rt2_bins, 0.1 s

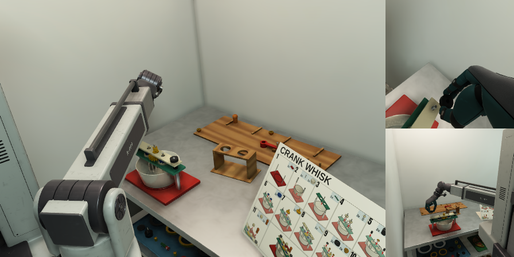R 385 522 1052, 0 0 -100, -27 96 0, 22, tips 15 27 122, 23 63 123, 7 65 123, -8 29 64, -17 31 56. Base. Camera -40 -710 1701, 42 78 -47, 84 -52 -11

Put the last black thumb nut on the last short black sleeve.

0 128 128 126 128 128 128 237 128 128 128 128 128 128 128 128 128 128 128 128 128 128 128 128 128 128
